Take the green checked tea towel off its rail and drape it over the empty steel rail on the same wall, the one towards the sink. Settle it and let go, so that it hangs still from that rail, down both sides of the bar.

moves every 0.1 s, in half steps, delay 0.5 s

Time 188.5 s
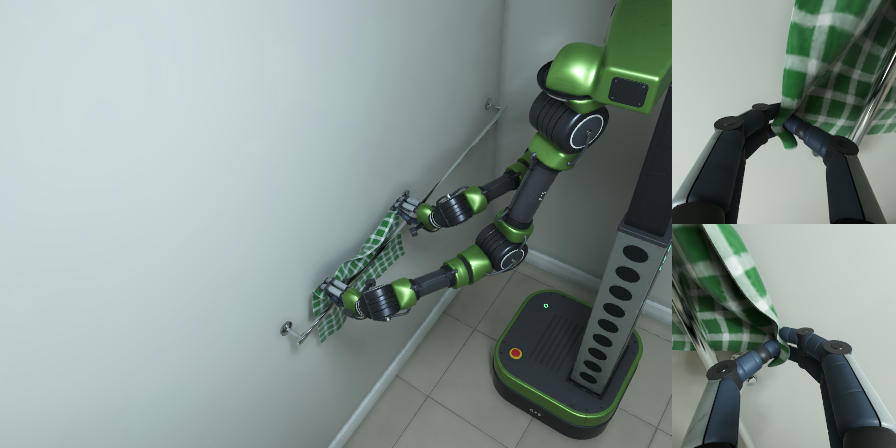C547 R494808535424518562486402511000t500491643i512503644m488504645e610769543 L438807466423517561513599489000t500507642i512495645m488494645e558780469

R498624506469490482500 L497622505481500478500
R493620512467488484500 L493618512482500479500
R490606515470486488500 L490604512486500481500
R490586515473488490500 L490588512488500485500
R493562512478490493500 L492562509490498489500
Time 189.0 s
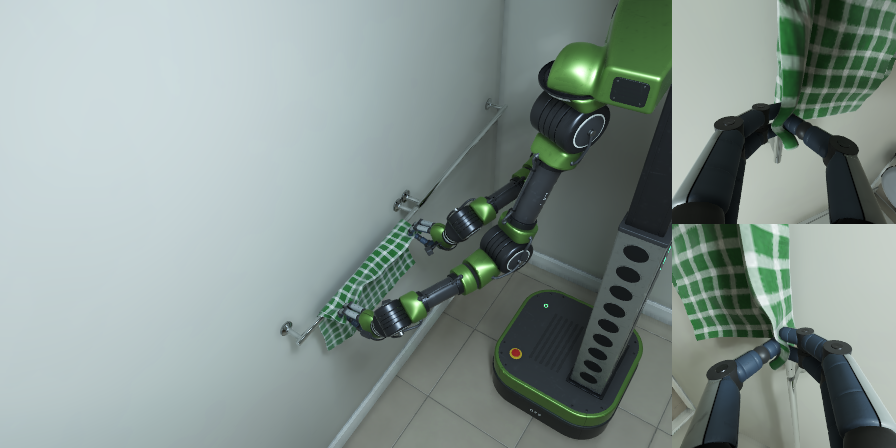C547 R503831528427539556470408526000t500491643i512503644m488504645e613770542 L447831459428537558529593477000t500507642i512495645m488494645e560781468

R497540508484494495500 L496540507493498493500
R501520506 L500520504
R503506502496498500500 L503508502497500498500
hold
hold
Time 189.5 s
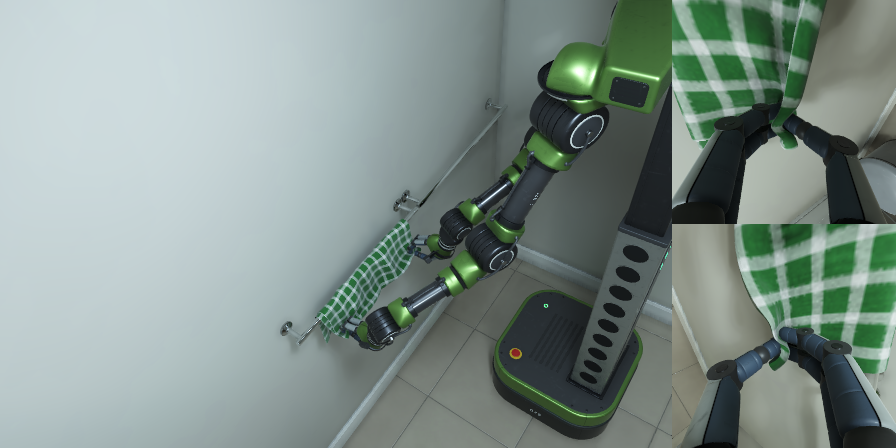C547 R501855530428557539458419541000t500491643i512503644m488503645e602763544 L445855461434553554541585467000t500507642i512495645m488494645e549776466

hold
hold
hold
L500498500
R506496502
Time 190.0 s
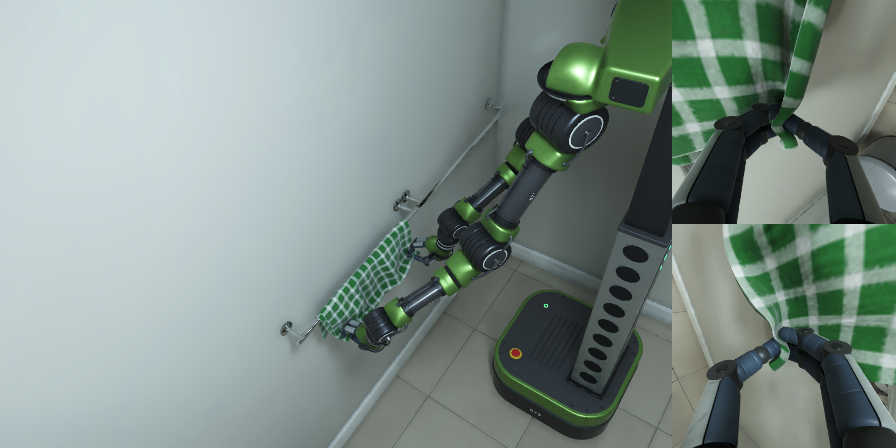C547 R500858531428559535457421544000t500491643i512503644m488503645e598759544 L445858461435555552543583466000t500507642i512495645m488494645e547775466

hold
hold
hold
hold
R503496502
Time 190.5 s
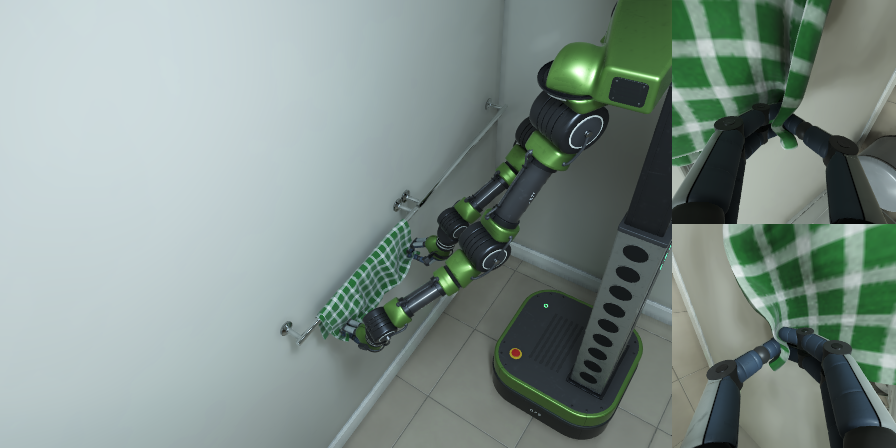C547 R500858531428559535457421544000t500491643i512503644m488503645e598759544 L444858461435555552543583465000t500507642i512495645m488494645e547775466

hold
hold
hold
hold
Rt500512494i500490495m500490495 Lt500488494i500510495m500510495
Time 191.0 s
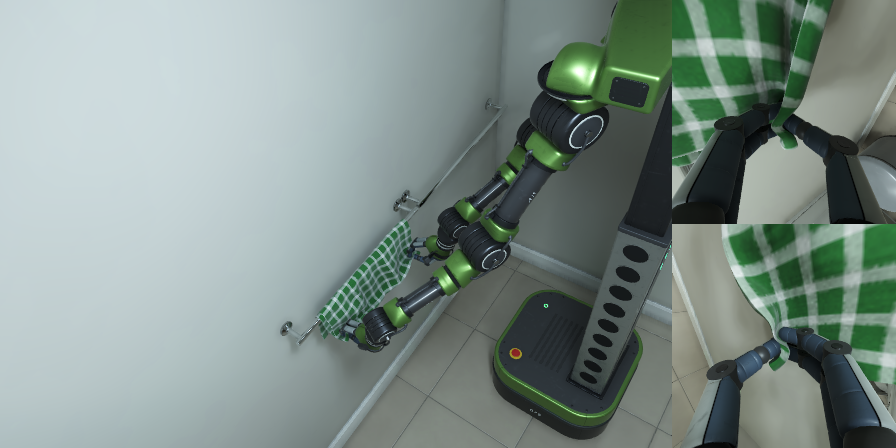C547 R500858531428559535457421544000t500491643i512503644m488503645e598760544 L444858461435555552543583465000t500507642i512495645m488494645e546775466

Rt500496501i500508502m500507501 Lt500505501i500493501m500493501
Rt500469504i500528504m500528504 Lt500532505i500472504m500467504
Rt500455503i500545503m500544503 Lt500544504i500456502m500459503
Li500462501
Rt500478499i500529498m500529498 Lt500524498i500473498m500475498
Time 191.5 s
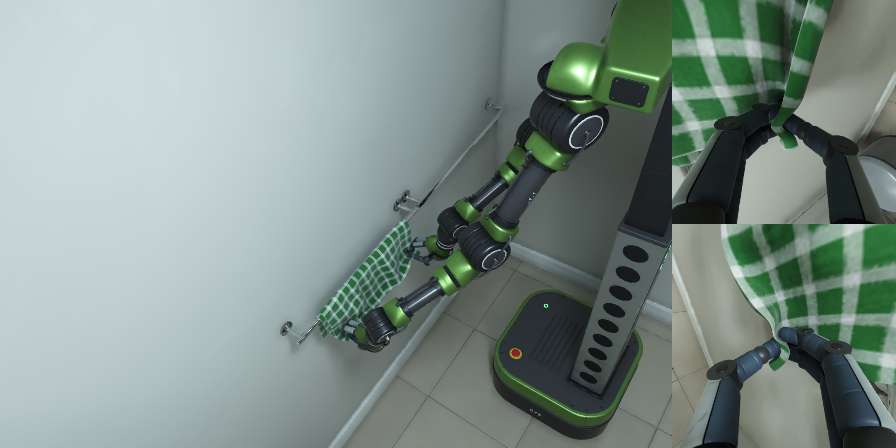C547 R500858531428559535457421544000t500491642i512503644m488503645e598760544 L444858461435555552543583465000t500507642i512495645m488494645e546775466

hold
hold
Lm500497499
hold
hold
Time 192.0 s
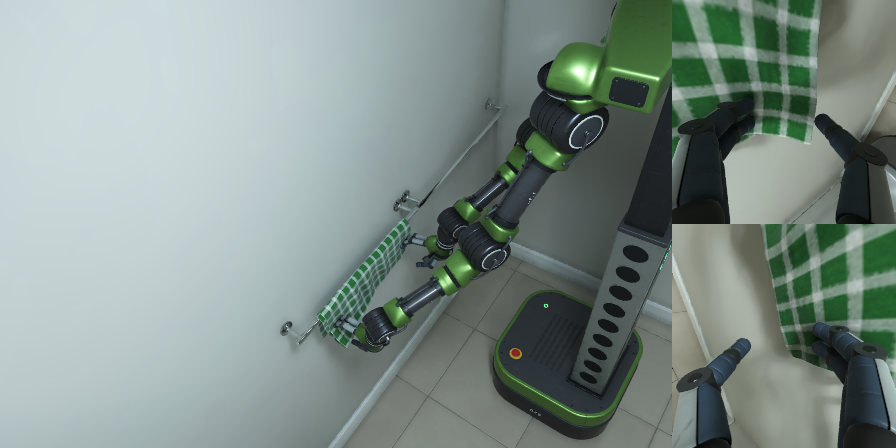C547 R500858531428559535457421544076t500450646i512543648m488543649e598760544 L444858461435555552543583465074t500547647i512455648m488456648e546775466

hold
hold
hold
R507496500 L504496500
R509496496 L507496497
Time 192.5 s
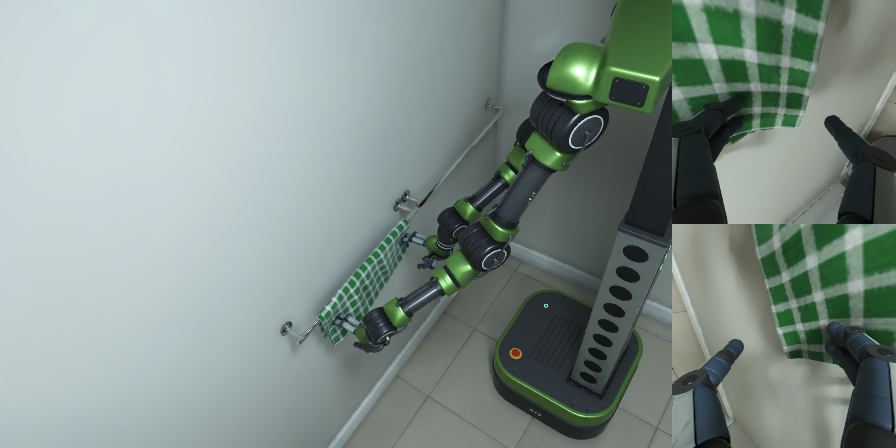C547 R500858531428559535457421544092t500445646i512554646m488554647e598760544 L444858461435555552543583465092t500555645i512446647m488446647e546775466

R516496494 L513496494
R522496488 L522496488
R532496483 L533496481
R546496477 L544496476
R558494473 L558496473
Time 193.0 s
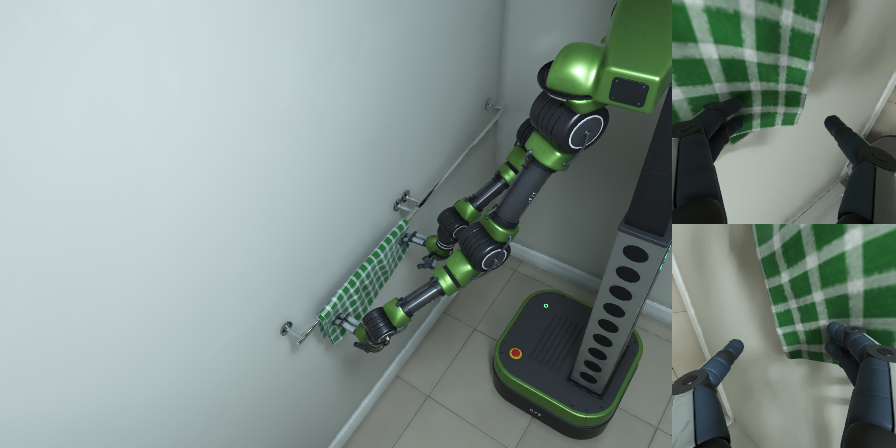C547 R500858531428559535457421544092t500445646i512554646m488554647e599760544 L444858461435555552543583465092t500555645i512446647m488446647e546775466

R569494473 L567494473
R575492474 L575492474
R578492481 L577492480
R576490484 L576490484
R567492491 L567492491
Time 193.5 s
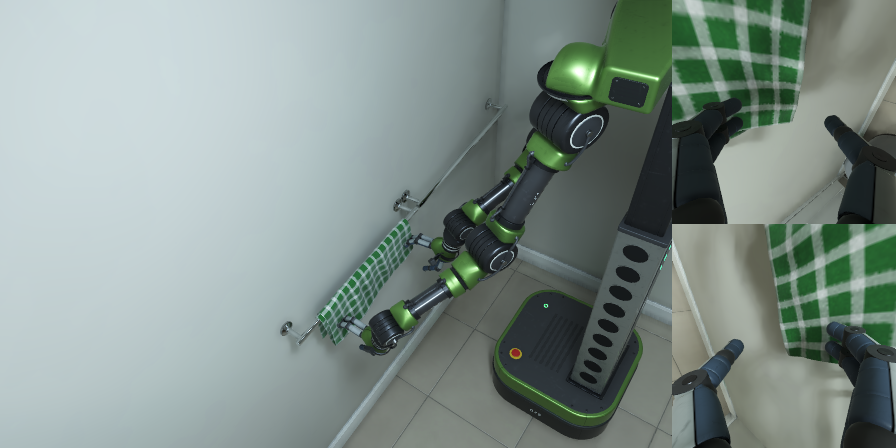C547 R505858527428560535457421544092t500445646i512554646m488554647e606767545 L449858458435555552543583465092t500555645i512446647m488446647e551777466

R556492493 L556492493
R540494497 L540494497
R527496498 L527496498
hold
hold
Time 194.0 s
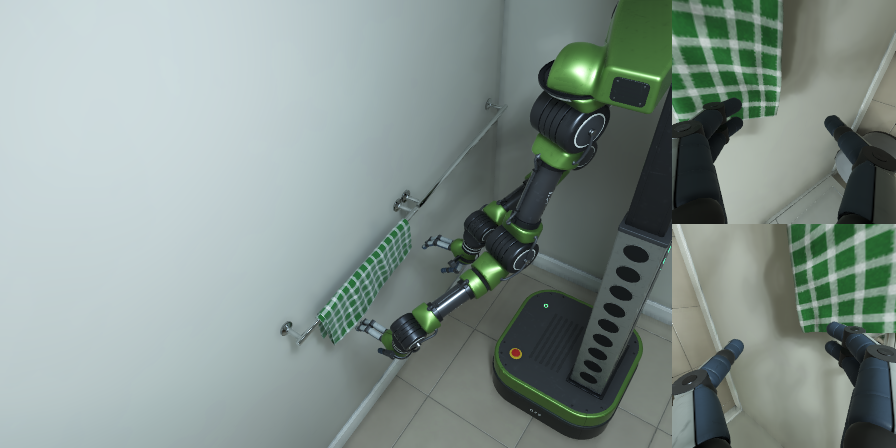C547 R522856523428559535457421544092t500445646i512554646m488554647e626779550 L466856453435555552543583465092t500555645i512446647m488446647e567784470

hold
hold
hold
hold
R501500498
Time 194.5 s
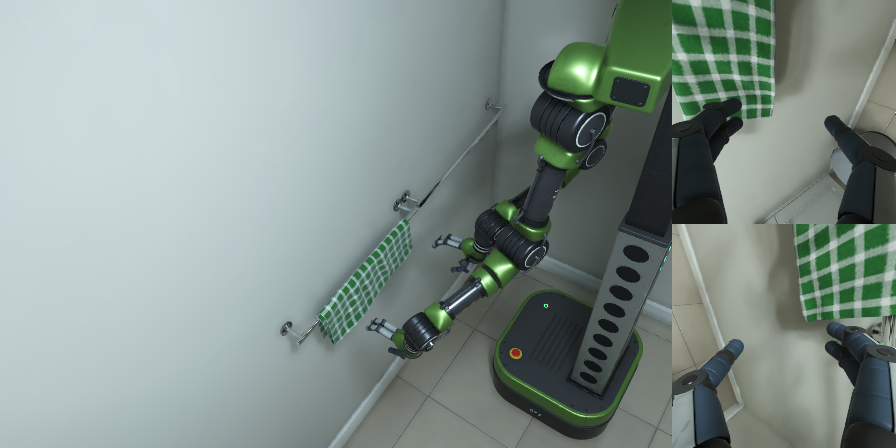C547 R527856522428559535457421544092t500445646i512554646m488554647e631781552 L471856452435555552543583465092t500555645i512446647m488446647e571785471

hold
hold
hold
hold
hold
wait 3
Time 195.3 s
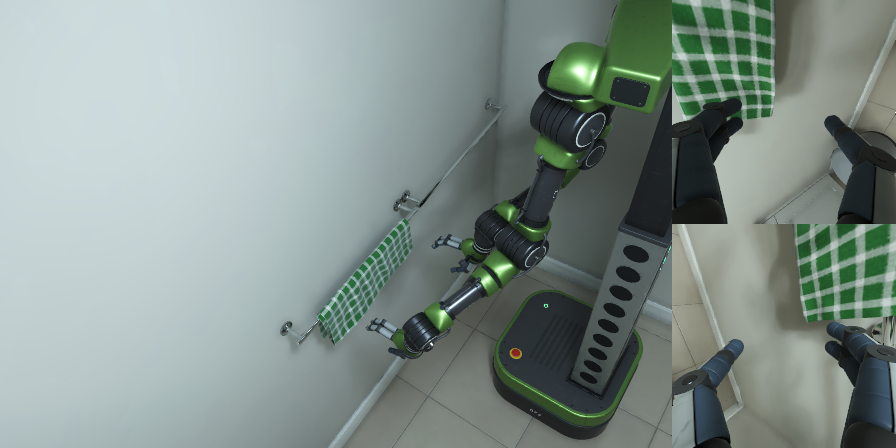C547 R527856522428559535457421544092t500445646i512554646m488554647e631781551 L471856452435555552543583465092t500555645i512446647m488446647e571785471

hold
hold
hold
hold
hold
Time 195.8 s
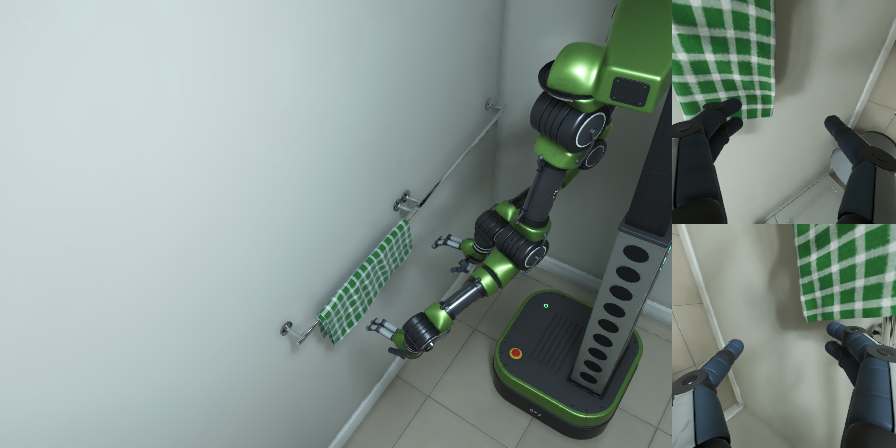C547 R527856522428559535457421544092t500445646i512554646m488554647e631781551 L471856452435555552543583465092t500555645i512446647m488446647e571785471

hold
